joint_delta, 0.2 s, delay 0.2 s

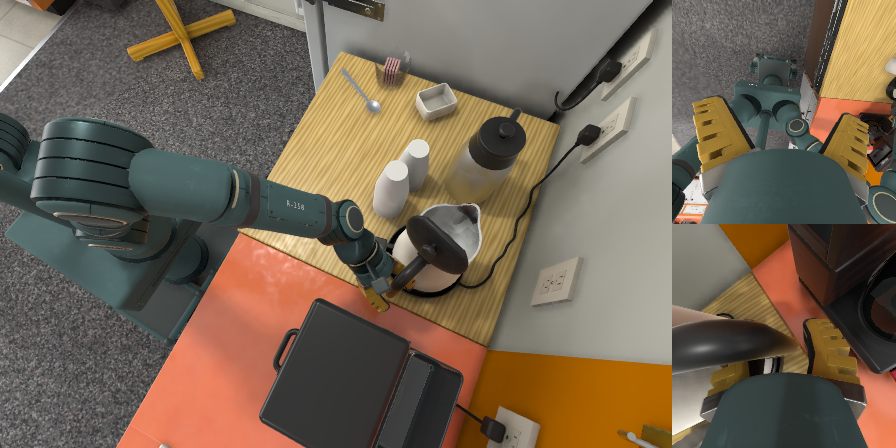R joints 64 9 1 115 -97 35 132, 199 -713 127, -19 -70 -69, -92 38 -13, 42. L joints -48 24 3 61 -15 111 47, 390 -53 505, 0 0 -100, 0 -100 0, 87. Torso joints 119. Camera 87 -686 814, 25 19 -95, 48 -87 -5

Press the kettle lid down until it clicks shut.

R497481506505571487443499 L500499500501500500500501
